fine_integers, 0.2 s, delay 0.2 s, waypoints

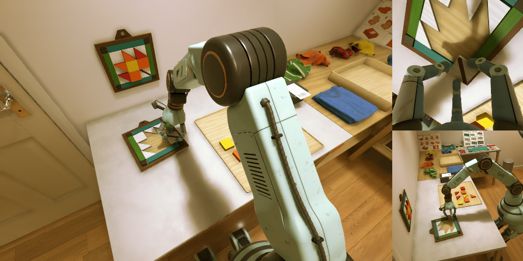R 518 70 67, -5 23 -97, 15 -96 -24, 42, tips 0 -26 145, 27 13 147, -28 13 147. Base. Camera 45 177 664, 58 -27 -77, -43 -90 0
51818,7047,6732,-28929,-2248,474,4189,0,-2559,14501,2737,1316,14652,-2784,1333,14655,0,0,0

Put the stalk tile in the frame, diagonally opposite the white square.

52850,9224,5134,-28869,-2263,382,2741,0,-2502,14563,2053,1168,14474,-2087,1185,14475,-9,-8,0
